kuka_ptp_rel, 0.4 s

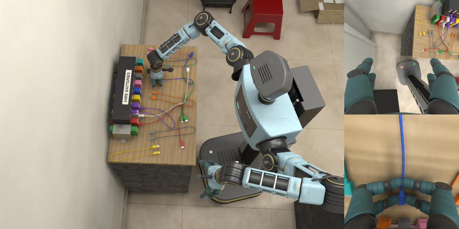R joints 48 75 -76 89 79 -63 -63, 413 -448 792, 0 0 -100, 20 98 0, 0, tips 19 -6 108, 19 7 108, -19 12 108, -19 -12 108. L joints 23 140 0 139 -35 53 -71, 344 228 1153, 29 -21 -93, -21 -97 15, 112, tips 19 66 131, 19 -66 131, -19 -66 131, -19 66 131. Torso joints 728. Base. Camera 522 477 2435, -8 -39 -92, -97 22 -1

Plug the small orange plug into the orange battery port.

R: PTP_REL {A1 1.23, A2 2.22, A3 1.28, A4 2.97, A5 0.67, A6 -2.55, A7 0.47}
L: PTP_REL {A1 0.11, A2 0.00, A3 -0.07, A4 0.10, A5 -0.01, A6 -0.02, A7 0.01}
